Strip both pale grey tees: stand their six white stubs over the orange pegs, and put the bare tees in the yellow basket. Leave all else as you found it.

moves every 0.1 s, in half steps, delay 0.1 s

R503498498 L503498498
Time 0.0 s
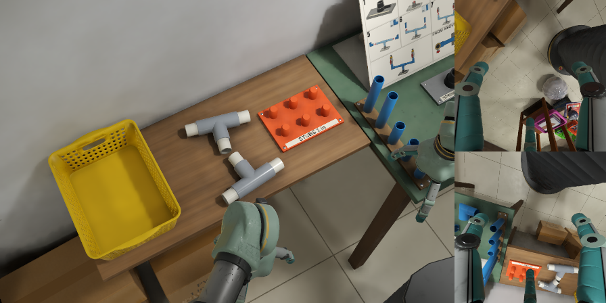C562 R598750365500600500403500474142t500418647i571541647m429541647e664702387 L506746318500600500596500527142t500582647i571459647m429459647e485677251

B503503500
B511511500
B522521500
L491502504 B532531501
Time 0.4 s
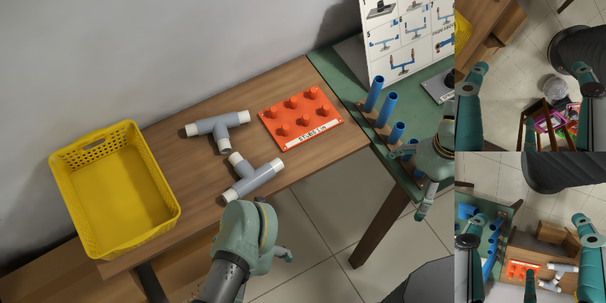C562 R596750366500600500403500474142t500418647i571541647m429541647e662702389 L504746319500600500596500527142t500582647i571459647m429459647e483678252

B539538501
B542542501
B543542501
B540539501
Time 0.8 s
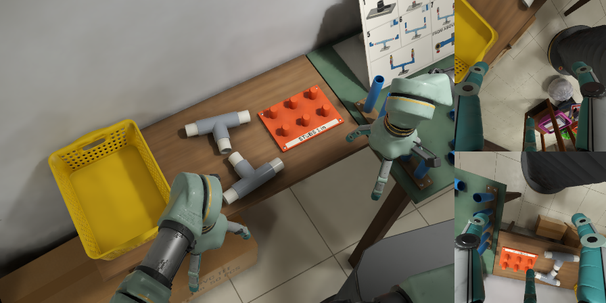C562 R574751379501600499404500474142t500418647i571541647m429541647e643702399 L481747332500600500596500527142t500582647i571459647m429459647e465677263

B533532501
B524524501
B514513500
hold
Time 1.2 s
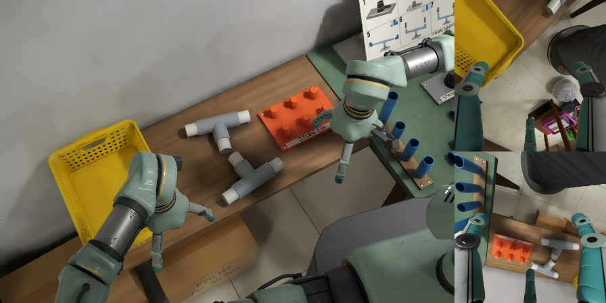C562 R559750388501600500404500473142t500418647i571541647m429541647e626702410 L466747340501600500596500527142t500582647i571459647m429459647e448677272

hold
hold
hold
R492500503
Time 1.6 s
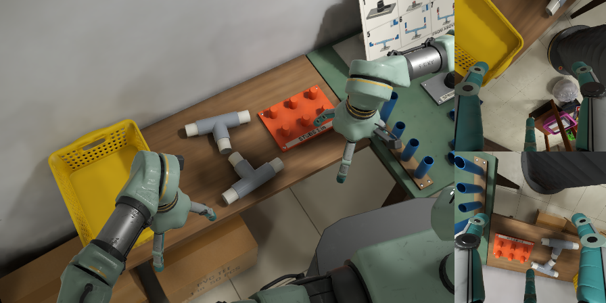C562 R560750387500600500404500474142t500418647i571541647m429541647e625702410 L468746340500600500596500527142t500582647i571459647m429459647e447677273

hold
hold
hold
hold
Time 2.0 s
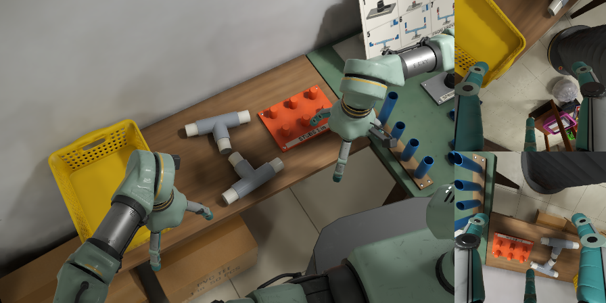C562 R558750388500600500404500473142t500418647i571541647m429541647e624702410 L466747341500600500596500527142t500582647i571459647m429459647e446678273

R503498498 L503496498
L502500499500498497500
L506500501501496494500
L513502501503494490500e498506501
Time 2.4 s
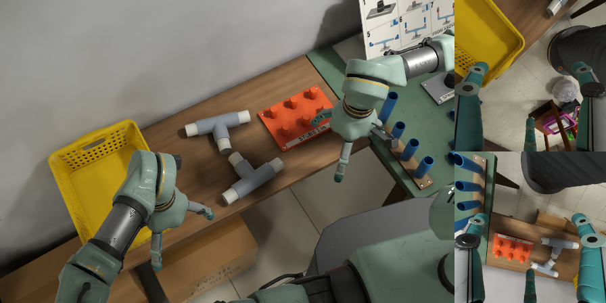C562 R559750388500600500404500474142t500418647i571541647m429541647e624702410 L467746340500600500596500527142t500582647i571459647m429459647e446678273

L521500502503492488500e496510498
L528500502506488484500e497512492
L533500506506484478500e494518492
L537500508507480473500e495522489
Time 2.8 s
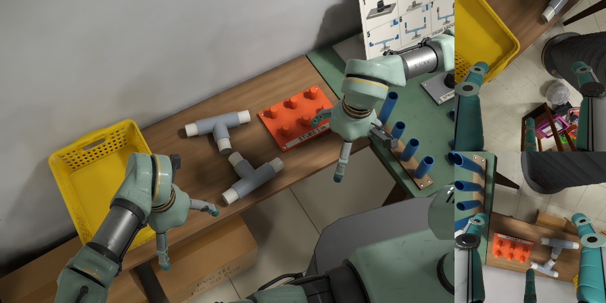C562 R559750388500600500404500474142t500418647i571541647m429541647e624702410 L469747341507600502595492532142t500582647i571459647m429459647e446679273

L541500513509478469500e493526490
L547496518510476463500e492532489
L554492520510472459500e492534489
L557486525509470454500e490540490
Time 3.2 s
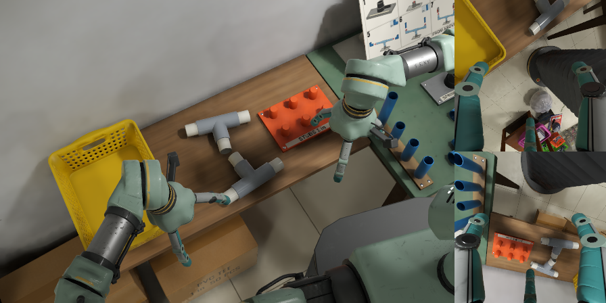C562 R559750388500600500404500474142t500418647i571541647m429541647e624702410 L476747344524597509587474542142t500582647i571459647m429459647e445683270

L561478530508466450500e490544490
L563470536506464444500e488552494
L565462542506462439500e489554498
L564454548504460433500
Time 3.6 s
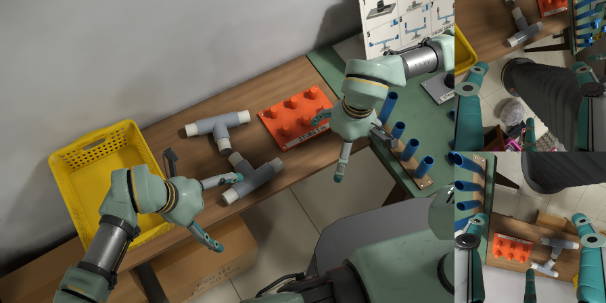C562 R559750388500600500404500474142t500418647i571541647m429541647e624702410 L488743350551583523562446557142t500582647i571459647m429459647e444690268

L560444553502460430500
L555434556498460425500
L549426561493460421500
L539420565488460418500
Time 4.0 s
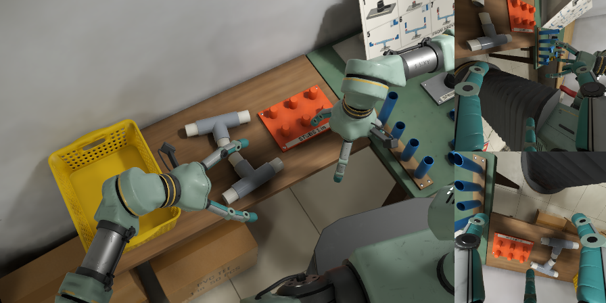C562 R559750388500600500404500474142t500418647i571541647m429541647e624702410 L499733360574556538519428567142t500582647i571459647m429459647e442699268

L533416570483462414500
Re499500498 L521414574478464410500e490566537
Re500500500 L513414577471466408500e491562546
L504418581465468407500e492552550
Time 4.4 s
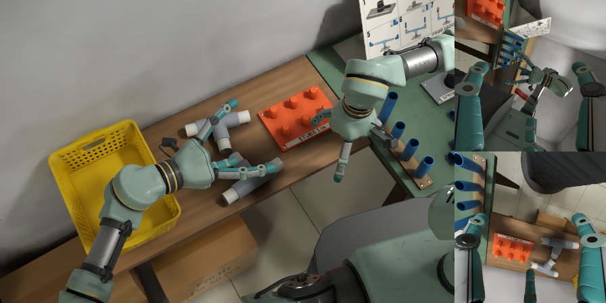C562 R559750388500600500404500474142t500418647i571541647m429541647e624702410 L504718373583519552468440573142t500582647i571459647m429459647e440709273

L500426586460472406500e493546559
L495436590454476408500e495540565
L493446593448480410500e497534571
L495460597442484411500e500528579
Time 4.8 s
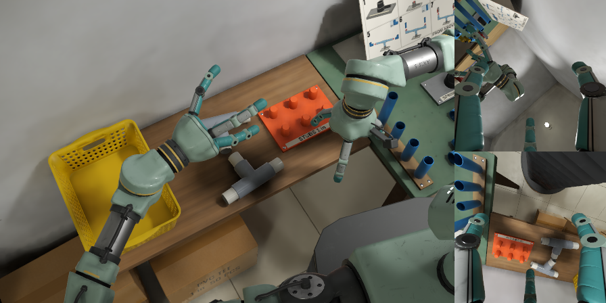C562 R559750388500600500404500474142t500418647i571541647m429541647e624702410 L503706387577492563436480575142t500582647i571459647m429459647e439717282

L501476598437488412500e501518580
L507492599432490416500e505510585
L514508596427492422500
L526522592422494428500
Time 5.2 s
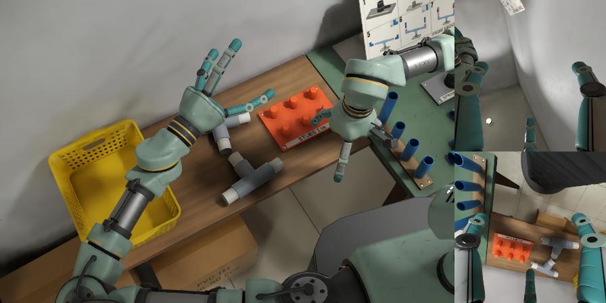C562 R559750388500600500404500474142t500418647i571541647m429541647e624702410 L502701407562480576439549562142t500582647i571459647m429459647e439721295

L536534585419494435500
L545546576417494439500
L551556564416492447500e517462582
L553564550413490454500e520456579
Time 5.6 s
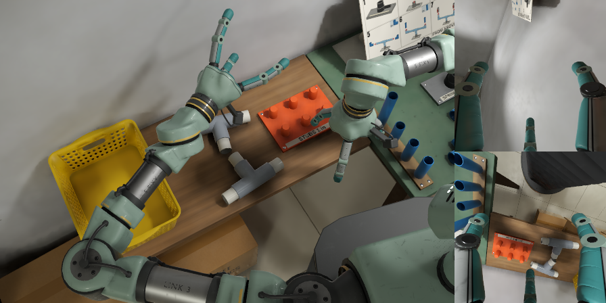C562 R559750388500600500404500474142t500418647i571541647m429541647e624702410 L508708422554496584467591526142t500582647i571459647m429459647e441717310

Re500500500 L556568536412488462500e522448575
L555572522413486468500e526438570
L552574507414484476500e527434565
L544572493416482482500e529428558
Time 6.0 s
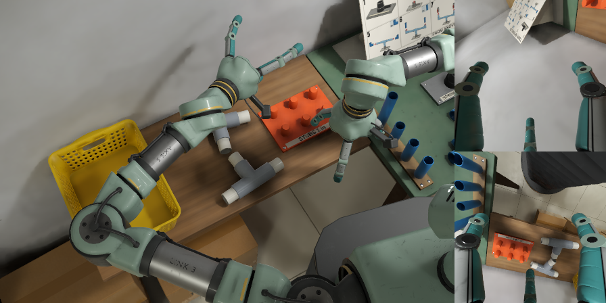C562 R559750388500600500404500474142t500418647i571541647m429541647e624702410 L515720428551523583487597481142t500582647i571459647m429459647e444709323

L535566480417478488500e533422553
L524562468422474494500e535420546
L515554460426472499500e535422539
L507546451429470504500e541420537
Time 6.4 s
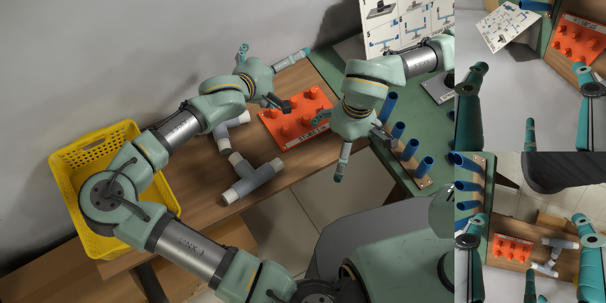C562 R559750388500600500404500474142t500418647i571541647m429541647e624702410 L521733426546556569502577436142t500582647i571459647m429459647e449697331

L499538447433468506500e542420531
L491528443438468510500e539426524
L484520440444466511500e540430518
L480510438448466513500e539434514
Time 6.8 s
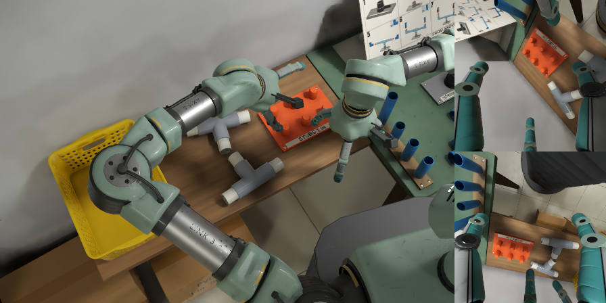C562 R559750388500600500404500474142t500418647i571541647m429541647e624702410 L520742416531583546517542411142t500582647i571459647m429459647e455683336

L477504440453466514500e540436511
L476496443457468516500
L478492445462468515500
L477486447466470514500
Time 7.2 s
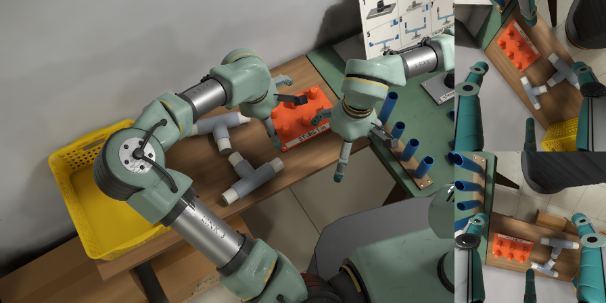C562 R559750388500600500404500474142t500418647i571541647m429541647e624702410 L515744405517595525533519408142t500582647i571459647m429459647e462671337

L479484451470472514500
L480482455475474513500
L484482460477478512500
L486482466481480511500
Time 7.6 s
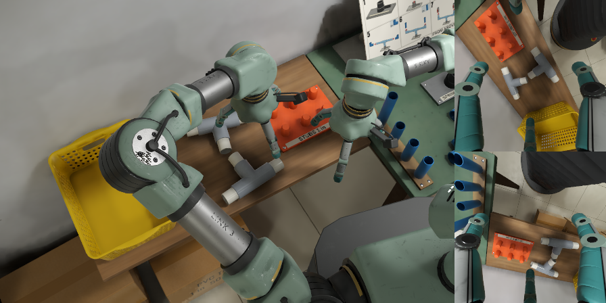C562 R559750388500600500404500474142t500418647i571541647m429541647e624702410 L511742396506599511548506412142t500582647i571459647m429459647e466663336

L489484471484484509500
L493486476487486507500
L494488482491490504500
L498492487
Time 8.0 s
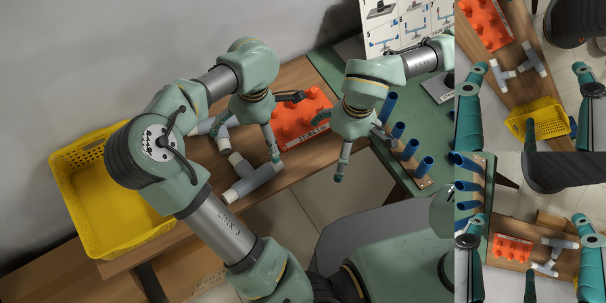C562 R559750388500600500404500474142t500418647i571541647m429541647e624702410 L509739391501600502556501417142t500582647i571459647m429459647e470658335

hold
L502496496498498501500
hold
hold
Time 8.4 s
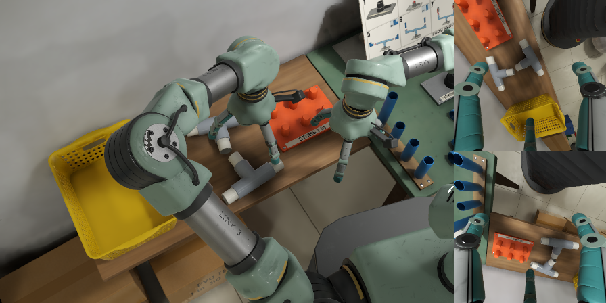C562 R559750388500600500404500474142t500418647i571541647m429541647e624702410 L508739390500600500558500418142t500582647i571459647m429459647e470657335

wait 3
L503496498
L505494497
hold
hold
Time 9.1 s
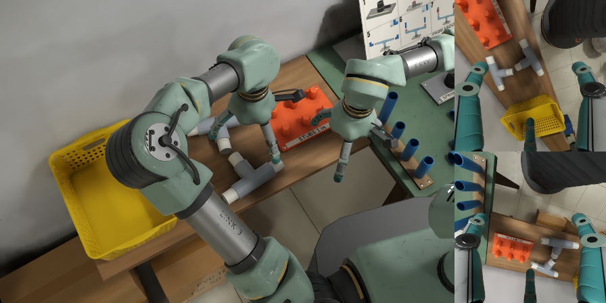C562 R559750388500600500404500474142t500418647i571541647m429541647e624702410 L508739390500600499558499418142t500582647i571459647m429459647e471657335

hold
R515492504 L502506499t500498500i498501500m502501500
R531486509 L502514499t500490500i491505500m509505500
R562476522 L502530496t500488500i490506500m510506500e484532516
R588470530 L502544496t500489500i490506500m510506500e474550521
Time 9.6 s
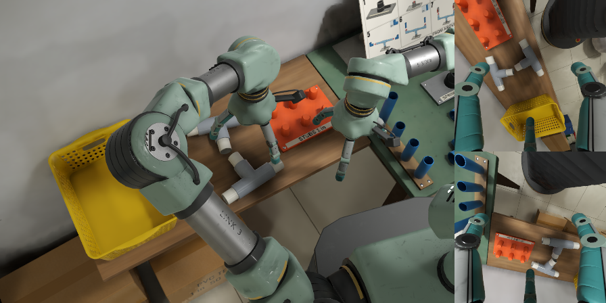C562 R561749389500600500404500474142t500418647i571541647m429541647e626701410 L508739390500600500558499418141t500579647i568461647m432461647e471657335

R608468538 L502562496t500493500i491505500m509505500e464574528
R618472541 L502576499t500494500i490506500m510506500e464584533
R622480543 L502586499t500495500i490506500m510506500e472582533
R622486543 L500590497503500500500t500494500i491505500m509505500
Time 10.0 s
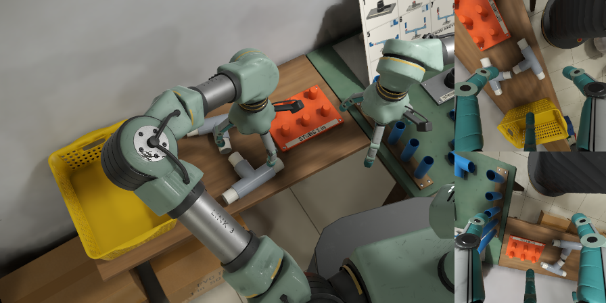C562 R574745394500600500404500474142t500418647i571541647m429541647e644698410 L508747390500600499558499418116t500567647i557467647m443467647e465668339

R621490541 L500590497t500493500i496502500m504502500
R614492539 L502590496t500492500i497502500m503502500
R591494531 L500590497t500497500i499500500m501500500
R565496522 L500588497t500496500i488507499m512507499
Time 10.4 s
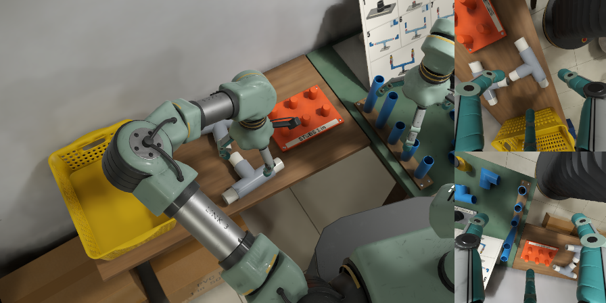C562 R598743403500600500404500473142t500418647i571541647m429541647e667697404 L508765390500600500558500418096t500558647i548472647m452472647e463679344

R534496513 L499580496t500500499i499501500m501501500
L498568497t500499500i498501500m502502500
L498550497t500498500i505497500m495497500
L499534498m497498500
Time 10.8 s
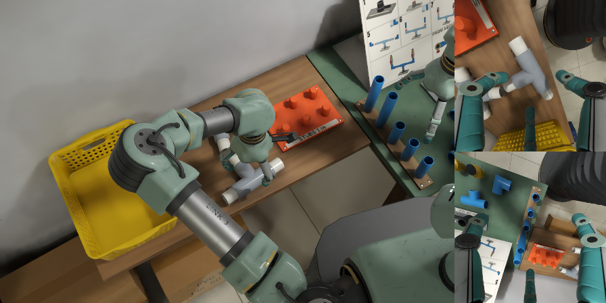C562 R606743406500600499404500473142t500418647i571541647m429541647e675697401 L508779390500600500558500418086t500555647i542476647m458476647e462688348

L500518497i502499500
hold
hold
hold
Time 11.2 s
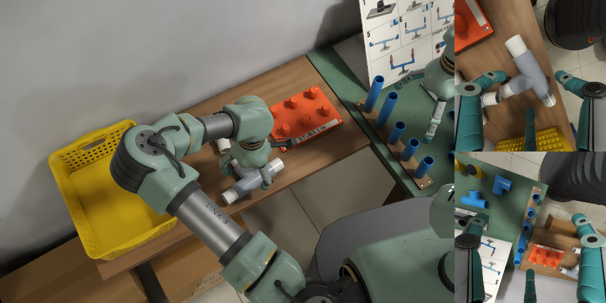C562 R606743406500600500404500474142t500418647i571541647m429541647e675697401 L508785390500600500558500418090t500553647i546474647m454474647e462691349

hold
hold
R501496494
R501494494 L499496498
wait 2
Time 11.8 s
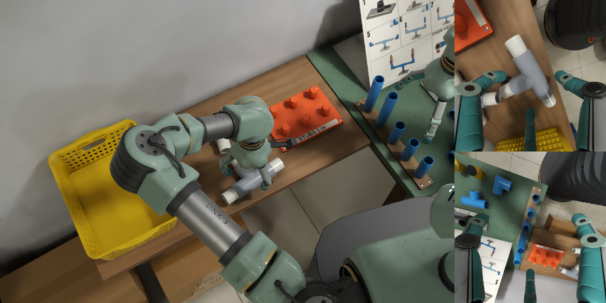C562 R606742406500600500404500474142t500418647i571541647m429541647e675697401 L508785390500600500558500418090t500553647i546474647m454474647e462691349

hold
L498516497t500496500i496502500m503502500
L499534496500502500500t500495500m504502500
L499550496t500495500i496502500m504502500e498550511
L500550497t500495500i496503500m504502500e492562506
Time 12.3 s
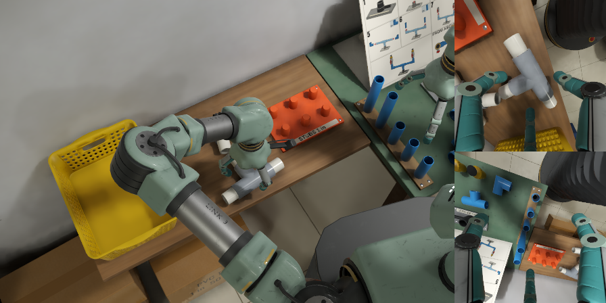C562 R606742406500600500404500474142t500418647i571541647m429541647e675696401 L508786390500600500558500418087t500552647i544474647m455474647e462693349

L500540497t500495500i496503500m504502500e492554503
L500526497t500497500
L499512498t500488498i485509497m515509497
R500498497 L500504497t500496499i495502499m504503499
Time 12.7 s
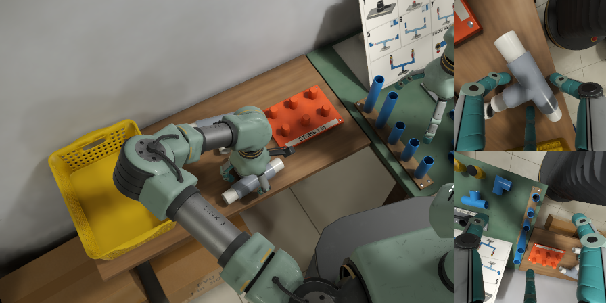C562 R606742406500600500404500474142t500418647i571541647m429541647e675696401 L508794390500600500557500418076t500545647i540477647m460477647e461701350

Lt500501500i501499500m499500500
Li507496501
hold
hold
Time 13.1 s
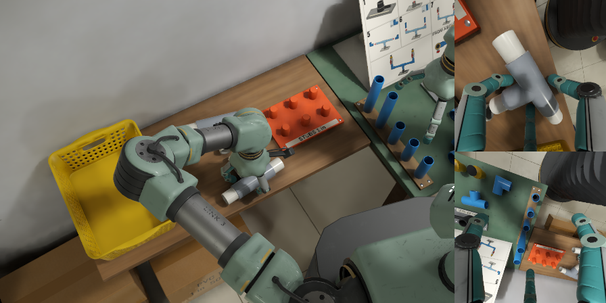C562 R606742406500600500404500474142t500418647i571541647m429541647e675696401 L508796390500600500557500418066t500542646i535480646m465480646e461702350

Lm499499500
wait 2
Lt500495500i496502500m504502500
hold
Lt500495500
Lt500495500i496502500m504502500
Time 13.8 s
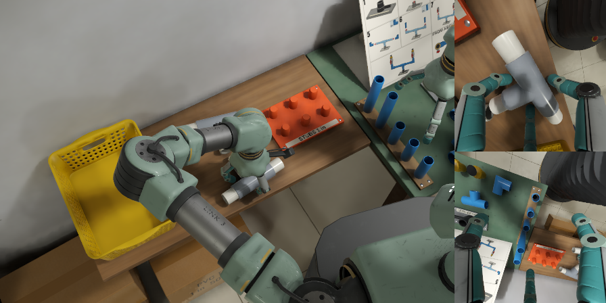C562 R606742406500600500404500474142t500418647i571541647m429541647e675696401 L508796390500600500557500418066t500540647i536479646m464479646e461702350

Lt500495500i496502500m504502500
Lt500499500i496502500m504502500
Lt500502500i496502500m504502500
Lt500502500i496502500m504503500
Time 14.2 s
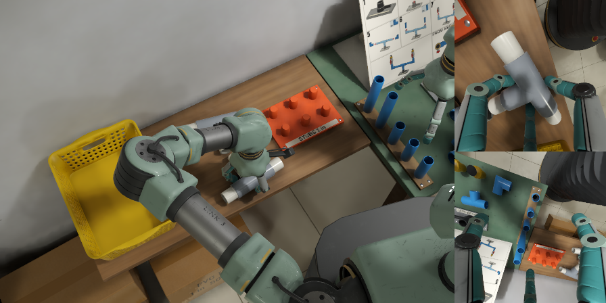C562 R606742406500600500404500474142t500418647i571541647m429541647e675696401 L508796390500600500557500418057t500536647i532481646m468481646e461702350

Li496503500m504503500
Li496503500m504503500
Li496503500m504502500
Li496503500m504502500
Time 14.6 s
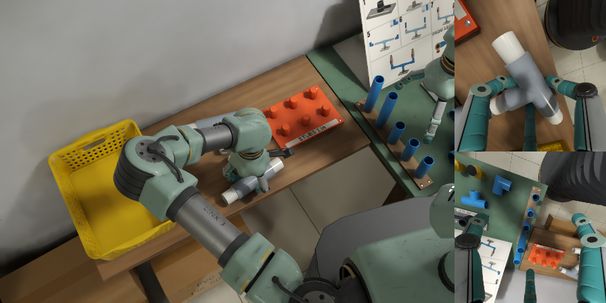C562 R606742406500600500404500474142t500418647i571541647m429541647e675696401 L508796390500600500557500418052t500538647i528483647m473484646e461702350

Lt500498500i499501500m501501500
Lt500487496i486508494m514508494
Lt500476492i473516486m526515486
Lt500469487i465520478m534520478
L503488498503504500500t500471488
L505472497506510498500
L511446495516524498500i467520479
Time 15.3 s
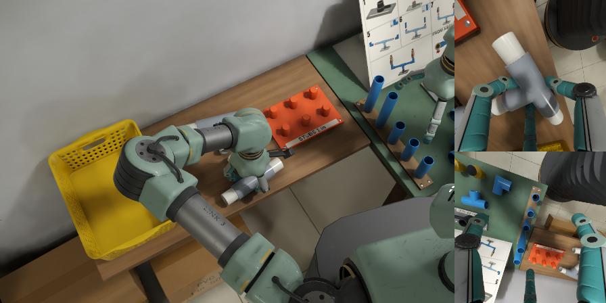C562 R606742406500600500404500474142t500418647i571541647m429541647e675696401 L508796390500600500557500418045t500535646i525485646m476486646e461702350

L518420494526542499500
L523412501537560503500
L524424513543570511500
L524442523547574518500
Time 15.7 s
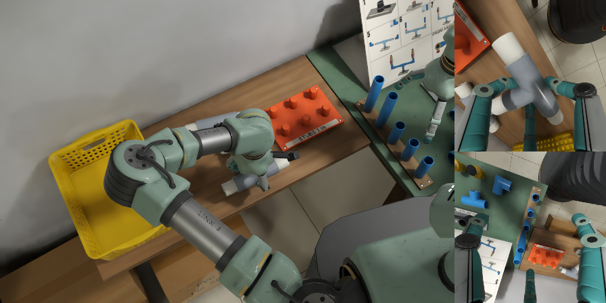C562 R606742406500600500404500474142t500418647i571541647m429541647e675696401 L510785390502599514538512408045t500535646i525485646m476486646e457697344

L524454530548576519500
L523458533551576520500
L523458533551576520500
L520458532551576520500
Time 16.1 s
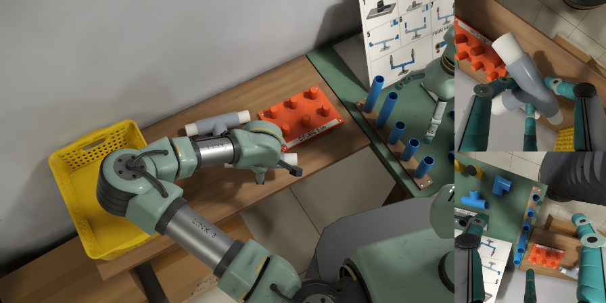C562 R606742406500600500404500474142t500418647i571541647m429541647e675696401 L514776395503593537498537407045t500535646i525485646m476486646e454697340

L522460534551574523500
L520464538553572526500
L519468543557568531500
L518474549560562536500e490542485
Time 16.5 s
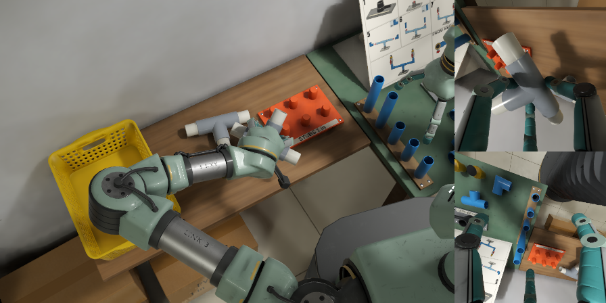C562 R606742405500600500404500474142t500418647i571541647m429541647e675696401 L518769402515577562450560438045t500535646i525485646m476486646e450703335

L517482554565554542500e497550500
Re498500501 L516488560569544544500e503562508
L515496563571538548500e510574515
L515498566574534548500e513580515
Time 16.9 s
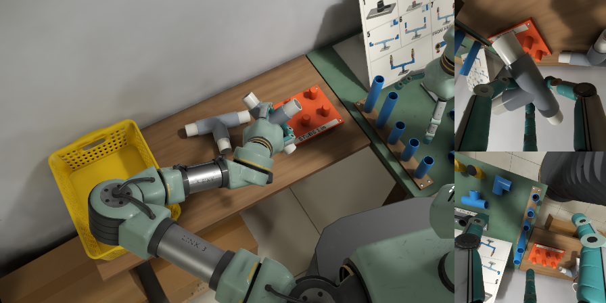C562 R606742406500600500404500474142t500418647i571541647m429541647e675696401 L521765411523558578424561477045t500535646i525485646m476486646e449711333

L515500568574532548500e515580514
L513500569575530547500e520582515
L512504568573528546500e524578517
L512510558565524542500e526568519
